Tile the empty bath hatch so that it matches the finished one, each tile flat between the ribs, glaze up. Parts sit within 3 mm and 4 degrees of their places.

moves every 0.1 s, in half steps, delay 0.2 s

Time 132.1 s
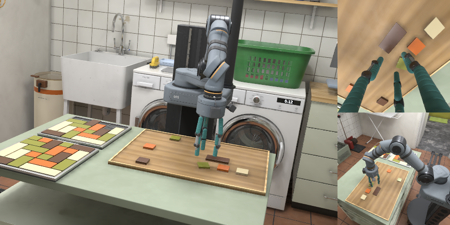C516 R546630586499600500593502463060e550524635

R531512476498492499500
R517510485498494499500
R508506493
R501502498
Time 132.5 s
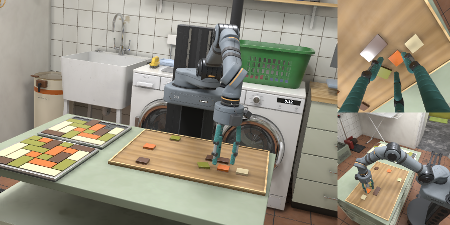C516 R559632577499600500596501473060e556532629

hold
hold
R498508499
R498516499
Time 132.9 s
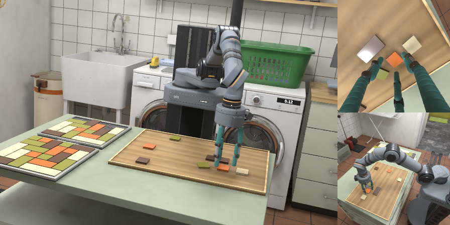C516 R559633577499600499596500474060e556532629

R498518499
R500512500500500500460
R500508500500500500460
R500504500500500500460
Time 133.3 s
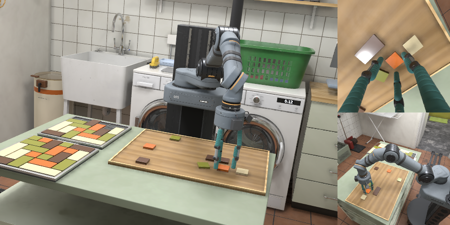C516 R559636576499600499596500474060e556533628

R500502500500500500460
R500500500500500500490
R500500500500500500490
R500498500500500500490
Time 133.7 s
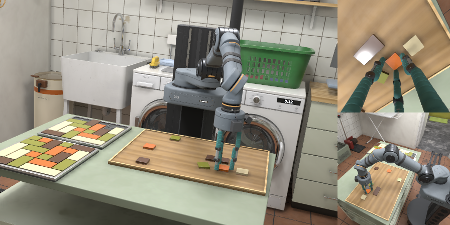C516 R559637576499600499596500474049e556533628

R496484502
R489470507
R471466521
R452470536500502500500
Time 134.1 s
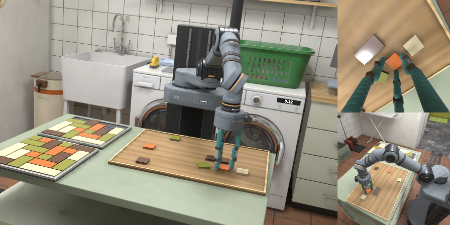C516 R559635577499600499596500474048e556533628

R431478553
R416484562
R410490567e456468540
R410494567503502500500e456474537
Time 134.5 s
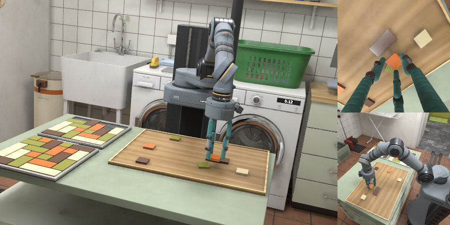C516 R549629584500600498596500473048e551524635

R410498567e455476536
R408500565
R408500565
R408500565502502501500
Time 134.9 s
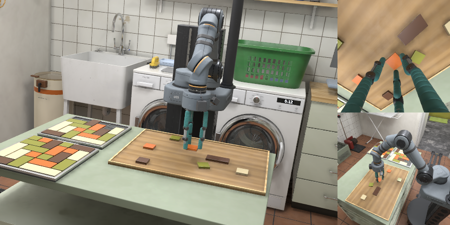C516 R529628599500600498596499472048e541517644

R410500567
R410500567
R410500567
R408500565
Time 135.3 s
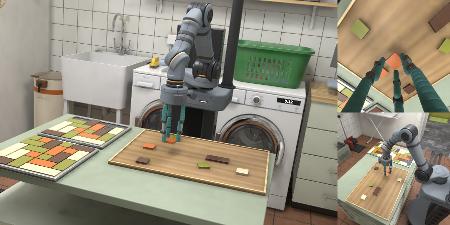C516 R507628615500600499596500471048e526512653

R411500565502502501500
R411498565
R410500567
R410500567503502500500
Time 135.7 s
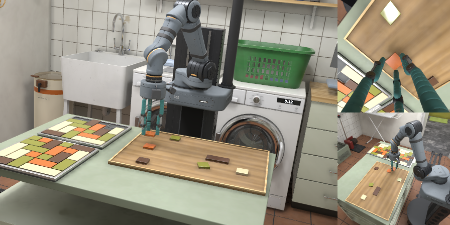C516 R487628630500600499596500471048e514510659

R410502567
R410504564
R408508565
R412510564500502503500
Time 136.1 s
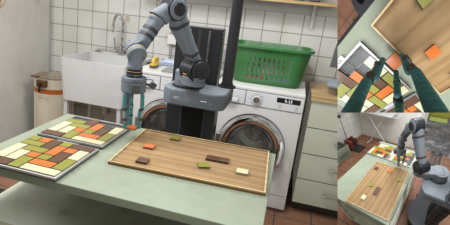C516 R469628643500600500595500470048e503511664

R428512553
R446514539
R465518526
R482516514
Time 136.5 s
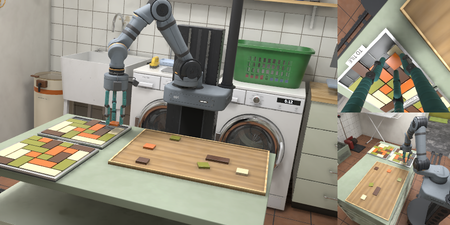C516 R451630656500600500595500469048e489513669

R494508505
R497502500
hold
hold
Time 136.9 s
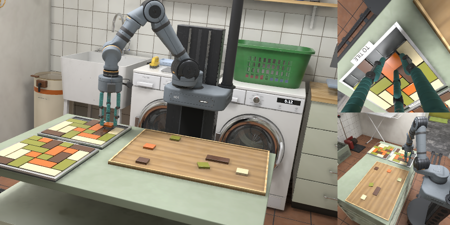C516 R446633660499600500595501469048e484515671

R502508501
R503516500
R501516498500502500500e497514495
R500512500500502500510
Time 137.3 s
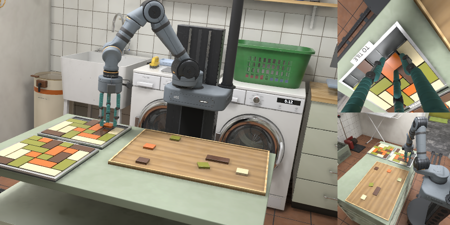C516 R446635660499600500595501469048e483516670

hold
hold
hold
R501498498
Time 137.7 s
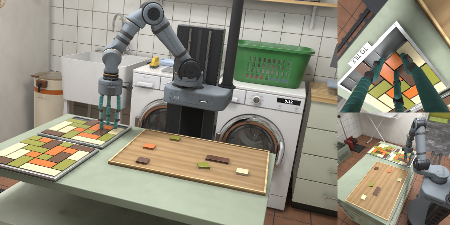C516 R446636660499600500595501468058e483517670

R504488498
R511476499
R532474495500498500500
R554476489500498500503
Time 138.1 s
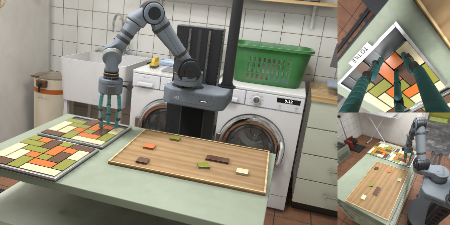C516 R446635660499600500595501468058e484517670

R578482482
R594488480
R600494479501498498500
R603496479
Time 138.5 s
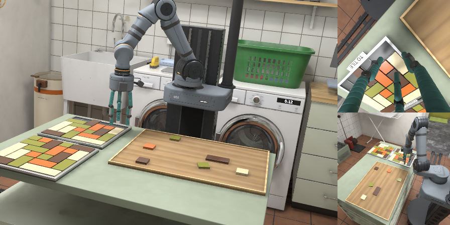C516 R460630657498600500595501469061e495512670

R603498479501498498500
R600500479
R600502479498498499500e578498500
R601502478e588506505
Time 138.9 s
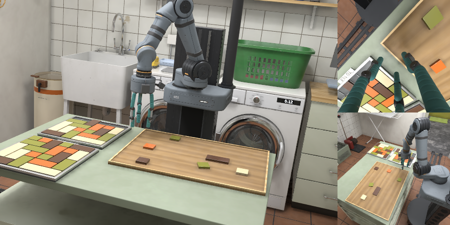C516 R485629651498600500596502471061e515507668

R603504479501496498500e579504503
R600506479e572504503
R579510483e558506504
R561510490e539504502
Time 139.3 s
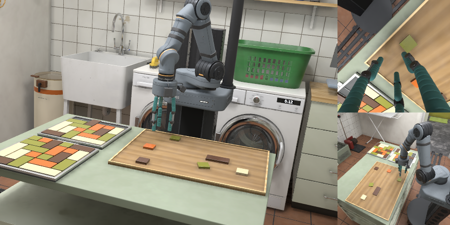C516 R505630647499600500596501472061e529508669

R539510492498498499500
R521512493
hold
R503502500
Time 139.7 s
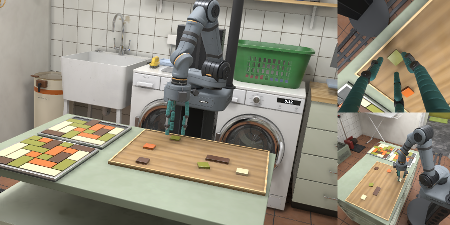C516 R517632645499600500596501473061e538509669

hold
hold
R500510500
R500518500
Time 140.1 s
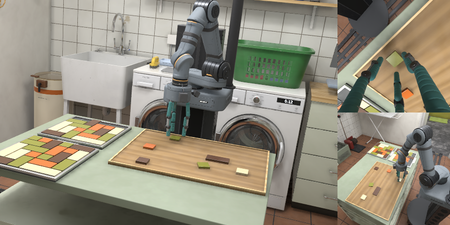C516 R518633645499600499596500473061e538509669

R502518501
R500512500500500500460
R500506500500500500460
R500504500500500500460
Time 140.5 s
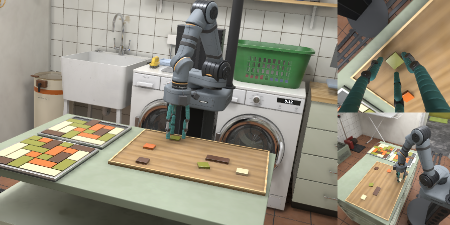C516 R518636645500600500596500473061e537511667

R500502500500500500460
R500500500500500500460
R500500500500500500490
R500498500500500500490
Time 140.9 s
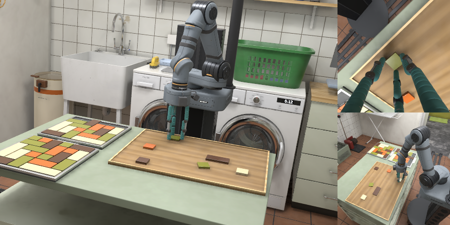C516 R518637645500600500596500473049e536511666

R497484500500500500490
R489470504
R469468511
R448472518
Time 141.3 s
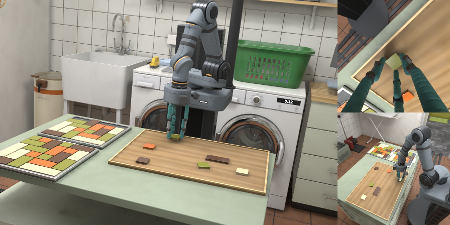C516 R517635645499600499596500473048e537511667

R425478525
R407486531500502500500
R403492533
R402496535
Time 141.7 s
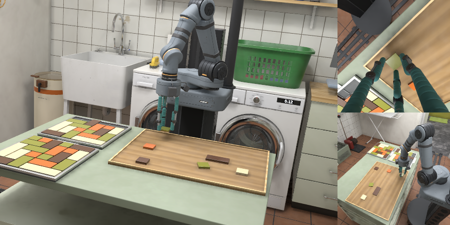C516 R504629649500600499596500473048e533508671

R405498535502502501500
R403500536
R403500536
R403500533e438518508
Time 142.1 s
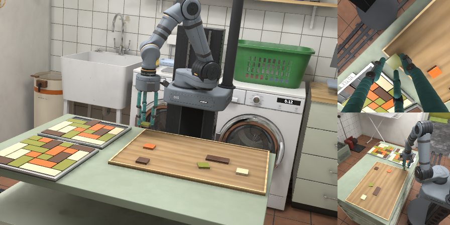C516 R483628657500600500596500472048e519509672

R403500533e437520509
R403500533500502503500e434520510
R403500533e430520511
R402500535e429524513
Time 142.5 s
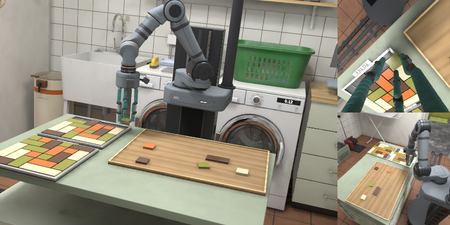C516 R459628666500600500596500471048e500514674

R405500535499502502500
R405500535
R402502535
R402506535
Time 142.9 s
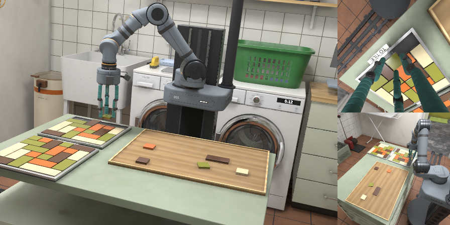C516 R437628674500600500595500470048e484519678

R403508533
R406510533500502503500
R422512528
R441514520
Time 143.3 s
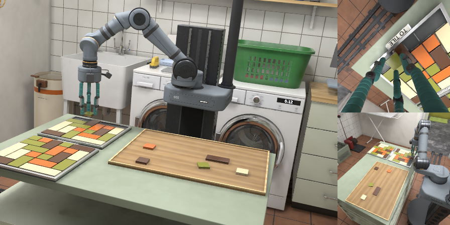C516 R416629681500600501595500470048e467526682

R463516512
R479516507
hold
hold
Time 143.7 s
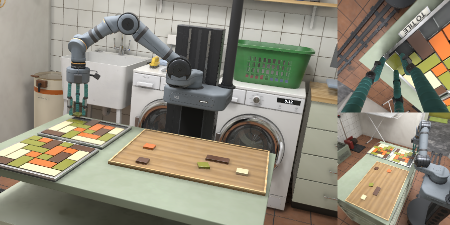C516 R407633685500600501595500469048e459531684

hold
hold
R502510501500498500500
R503518502500496500500
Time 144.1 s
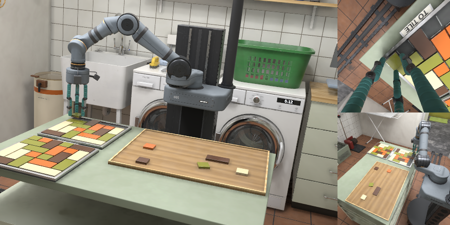C516 R407633685499600500595501469048e459531684

R502516501
R500510500500500500510
hold
hold
